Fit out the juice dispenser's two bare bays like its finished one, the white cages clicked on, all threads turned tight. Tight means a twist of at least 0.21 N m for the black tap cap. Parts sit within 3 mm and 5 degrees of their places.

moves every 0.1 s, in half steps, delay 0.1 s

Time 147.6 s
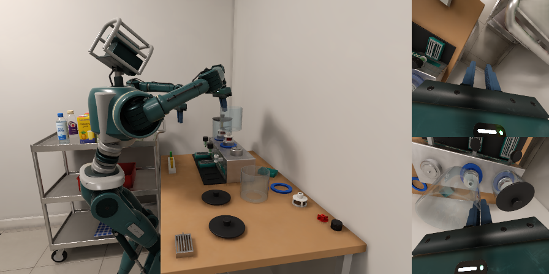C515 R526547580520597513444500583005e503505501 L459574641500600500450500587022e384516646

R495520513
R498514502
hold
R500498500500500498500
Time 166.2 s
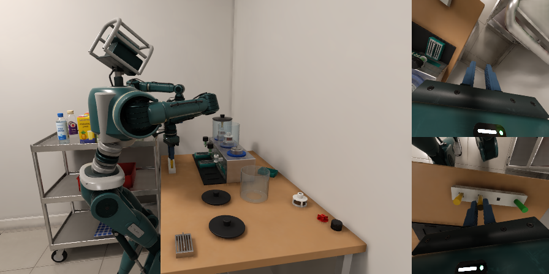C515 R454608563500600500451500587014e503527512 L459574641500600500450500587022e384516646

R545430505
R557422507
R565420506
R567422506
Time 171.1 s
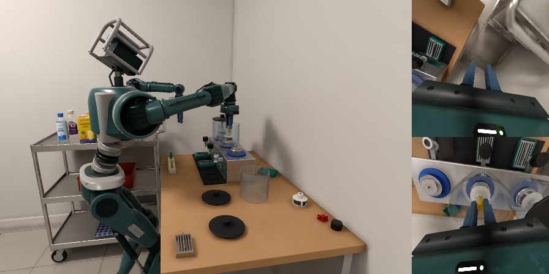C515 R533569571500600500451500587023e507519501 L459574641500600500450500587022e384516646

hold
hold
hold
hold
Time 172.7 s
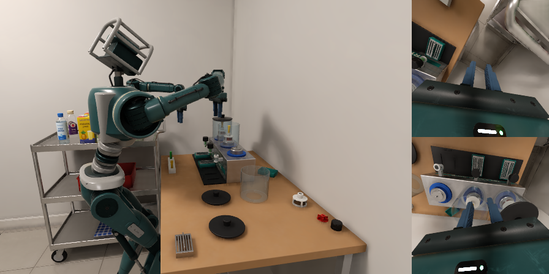C515 R512554575500600500451500587032e504510502 L459574641500600500450500587022e384516646

R400542520e492500517
R404546520
R407552517
R411558517
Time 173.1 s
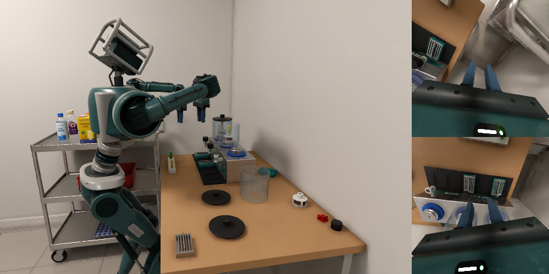C515 R487566580500600500451500587032e502511507 L459574641500600500450500587022e384516646

R413562517
R415564516
R417568516
R419570516
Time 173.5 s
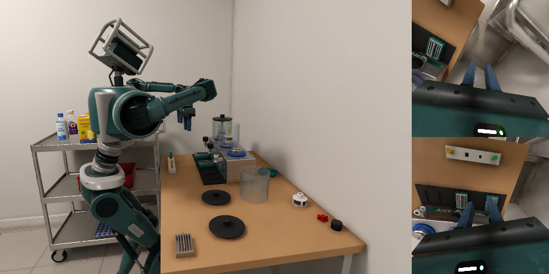C515 R471578584500600500451500587032e498517516 L459574641500600500450500587022e384516646

R421572516
R425572515
R439568513
R455562510
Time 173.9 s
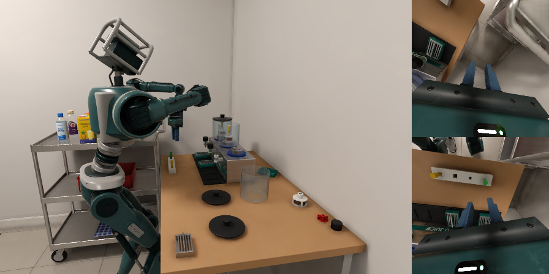C515 R454594587500600499451501587032e491524526 L459574641500600500450500587022e384516646

R476550505
R494536501
R500518500
hold
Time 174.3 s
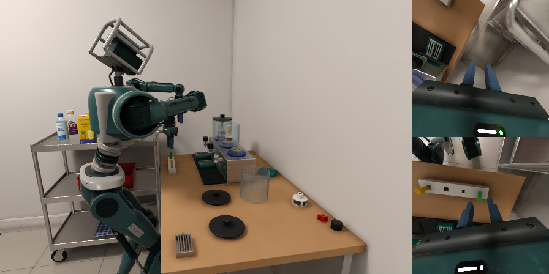C515 R449604588500600500451500587032e489529529 L459574641500600500450500587022e384516646

hold
hold
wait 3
R502516498
R504530498
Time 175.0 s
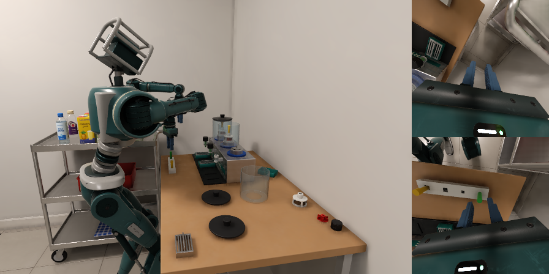C515 R449605588500600500451500587032e489529529 L459574641500600500450500587022e384516646

R502530498
R500524500
R500514500
hold
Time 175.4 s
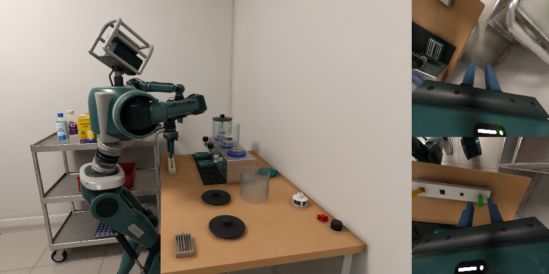C515 R450611588500600500451500587032e489532529 L459574641500600500450500587022e384516646

hold
R500500500500500500477
hold
hold
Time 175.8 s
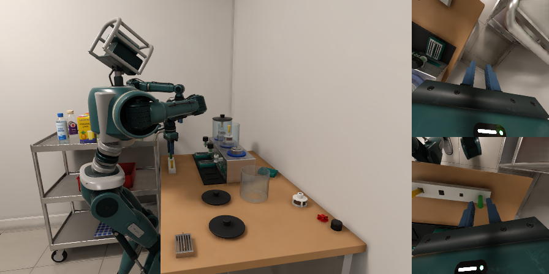C515 R450611588500600500451500587018e489532529 L459574641500600500450500587022e384516646

hold
hold
hold
R500500500500500500496
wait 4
R500480500e500480498
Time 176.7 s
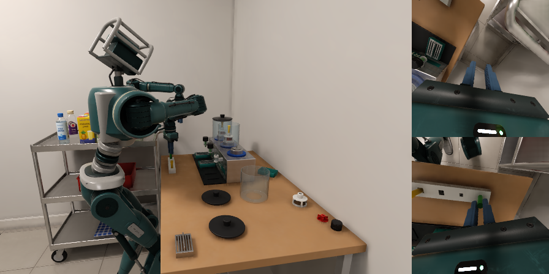C515 R450611588500600500451500587012e489532529 L459574641500600500450500587022e384516646

R504460498
R513454488
R527454475
R549456458
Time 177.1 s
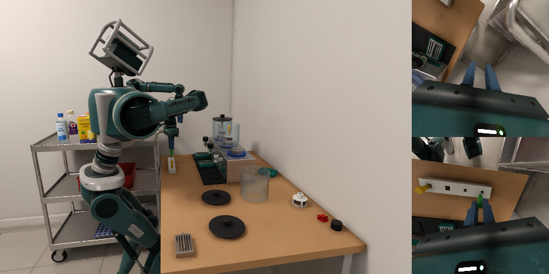C515 R453602585500600500451500587012e492526525 L459574641500600500450500587022e384517646

R566456444
R573458435
R574458433
R574458433
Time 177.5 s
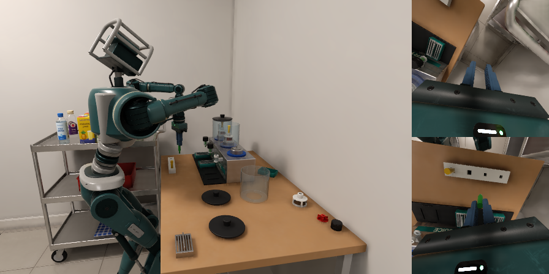C515 R468592571500600500451500587012e504519508 L459574641500600500450500587022e384517646

R574460433
R574460433e529476408
R574460433e521478411
R575460435e515482410
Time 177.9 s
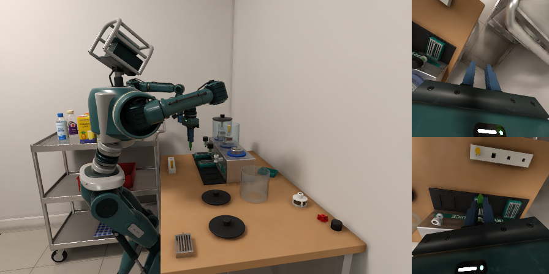C515 R485583556500600500451500587012e511514487 L459573641500600500450500587022e384516646

R575460435
R577460434
R574462433
R573468435
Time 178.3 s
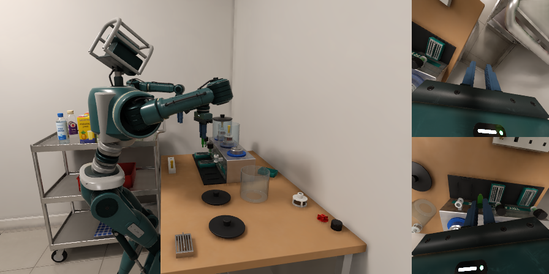C515 R503573539500600500451500587012e512513467 L459574641500600500450500587022e384516646

R569482439
R553508453e496510452
R535534470e498514470
R516542486
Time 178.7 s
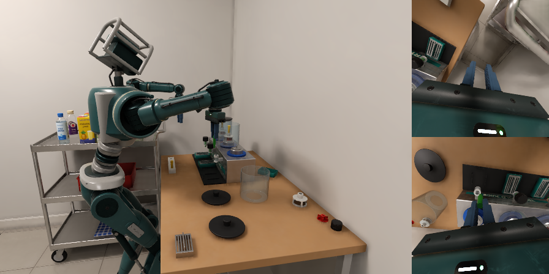C515 R513575530500600500451500587012e511516456 L459574641500600500450500587022e384516646

R505536495
R500520500
hold
hold
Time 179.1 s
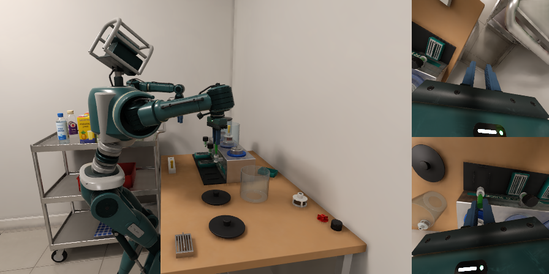C515 R514580530500600500451500587012e512518455 L459574641500600500450500587022e384516646

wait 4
R502516500
R502530500
R500532500
R500526500
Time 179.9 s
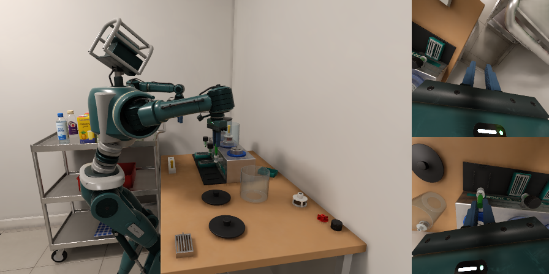C515 R514585530500600500451500587012e512520456 L459574641500600500450500587022e384516646

R500516500
hold
hold
hold
R500514500
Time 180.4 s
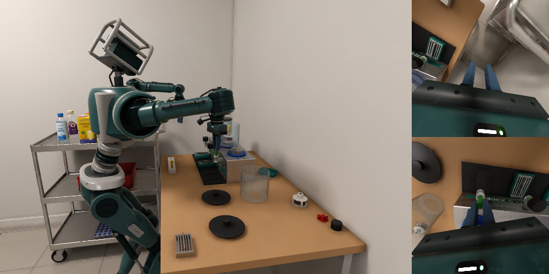C515 R514587530500600500451500587012e513521456 L459574641500600500450500587022e384516646

R500528500
R500532500
R500524500
R500514500
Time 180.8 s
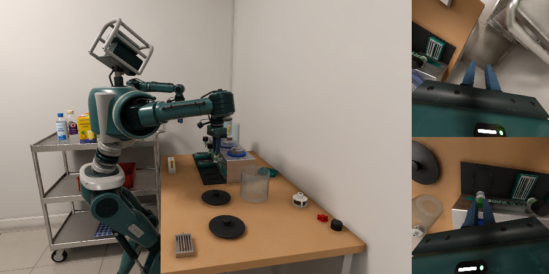C515 R514592530500600500451500587012e513524457 L459574641500600500450500587022e384516646

hold
hold
R500500500500500500518
hold
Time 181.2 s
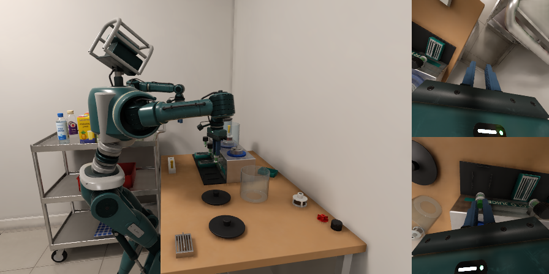C515 R514593530500600500451500587015e513524457 L459574641500600500450500587022e384516646

hold
hold
hold
hold
R500480500 L501486494
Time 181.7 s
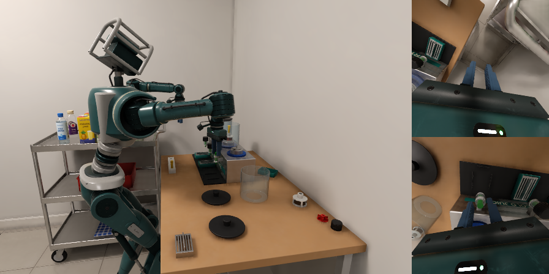C515 R514593530500600500451500587030e513524457 L459574641500600500450500587022e384516646

R500460502e496476497 L504472483
R497454508 L506466463
R496456515 L510468446
R495458525 L510476446
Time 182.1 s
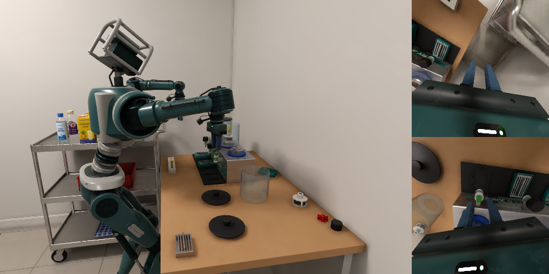C515 R513584532500600500451500587030e512519458 L460567633500600500450500587022e386514645

R494468531 L508482453
R495488525 L506498469
R497508512 L502510484
R498512504 L501510494
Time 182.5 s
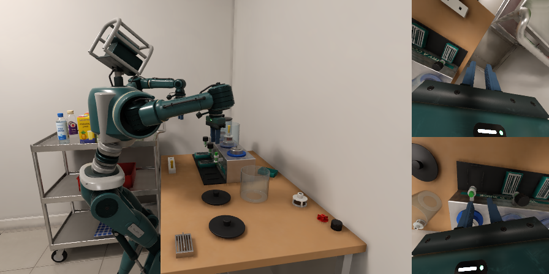C515 R512581537500600500451500587030e513518462 L461566626500600500450500587022e389512644

L500504498
hold
hold
hold
B500497495
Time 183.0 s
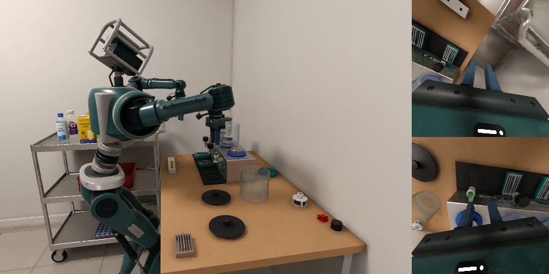C515 R512581537500600500451500587030e513518462 L461566625500600500450500587022e389512644

B500492485
B499487474
B499482465
B499477456
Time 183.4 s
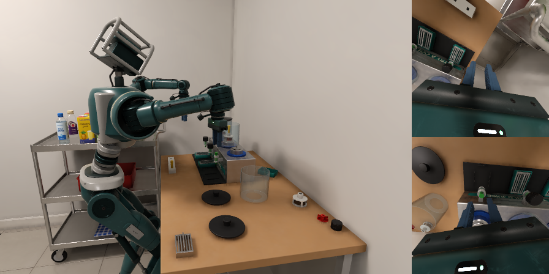C515 R516581524500600500457500590030e511518450 L471567616500600500457500590022e400512640

B499473448
B498470441
B497468437
B497466433
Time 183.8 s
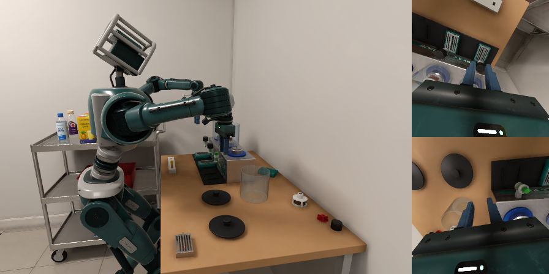C515 R521582491500600500474500597030e503518419 L494567590500600500473500596022e428512626

B497465431
B497465431
B497466432
B498467435
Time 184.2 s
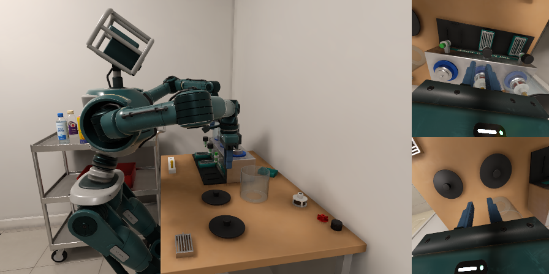C515 R519582451500600500495500600030e486518384 L513566553500600500494500600022e457512602

B498469440
B498472446
B498476454
L500500502 B499481462
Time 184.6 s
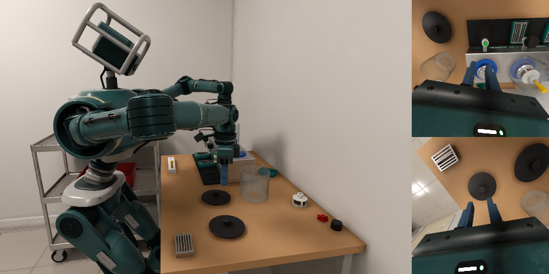C515 R512582419500600500512500599030e468518359 L523566521500600500511500599022e476512579

B500486471
B500491481
B500496492
hold
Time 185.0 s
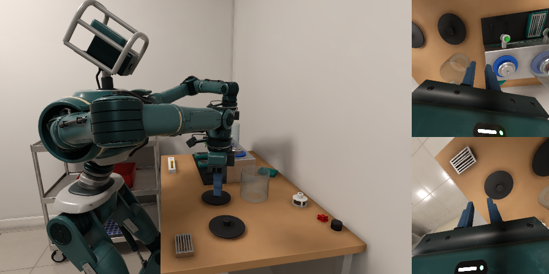C515 R508582408500600500518500598030e460518351 L526566509500600500518500598022e482512570

hold
hold
hold
R493486495 L499482494
